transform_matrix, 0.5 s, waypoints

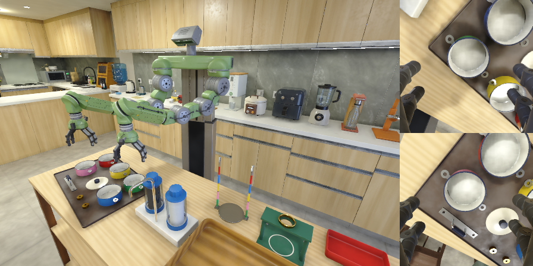R 545 -480 188, 0 0 -100, -36 93 0, 115, tips 18 -66 147, 18 65 147, -18 65 147, -18 -65 147. L 592 -101 188, 0 0 -100, 36 -93 0, 114, tips 18 65 147, 18 -65 147, -18 -65 147, -18 65 147. Base. Camera 1237 490 642, -88 -31 -37, -34 94 1
right matrix: -0.933 -0.361 0.001 0.545 -0.361 0.933 0.003 -0.480 -0.002 0.003 -1.000 0.188; gripper: 0.115; thumb: 0.018 -0.066 0.147; index: 0.018 0.065 0.147; middle: -0.018 0.065 0.147; ring: -0.018 -0.065 0.147
left matrix: 0.933 0.361 -0.002 0.592 0.361 -0.933 0.004 -0.101 -0.001 -0.005 -1.000 0.188; gripper: 0.114; thumb: 0.018 0.065 0.147; index: 0.018 -0.065 0.147; middle: -0.018 -0.065 0.147; ring: -0.018 0.065 0.147
base: 0.000 0.000 0.000

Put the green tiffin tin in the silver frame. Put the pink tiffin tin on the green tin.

right matrix: -0.930 -0.368 0.000 0.546 -0.368 0.930 0.004 -0.478 -0.001 0.004 -1.000 0.089; gripper: 0.114; thumb: 0.018 -0.065 0.147
left matrix: 0.933 0.361 -0.001 0.591 0.361 -0.933 0.004 -0.099 0.001 -0.004 -1.000 0.090; thumb: 0.018 0.066 0.147
